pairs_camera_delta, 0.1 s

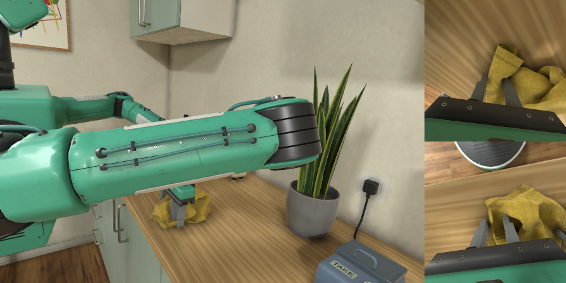R -104 232 754, -8 96 25, -55 -26 80, 32. L -155 194 887, -12 99 11, 95 15 -28, 34. Camera 436, 8 -97 -25

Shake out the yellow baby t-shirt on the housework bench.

R: position x=+1 y=+2 z=+1 | L: position x=+0 y=+2 z=+0 rotation rx=-0.1 ry=+0.0 rz=+0.3 grip=+1
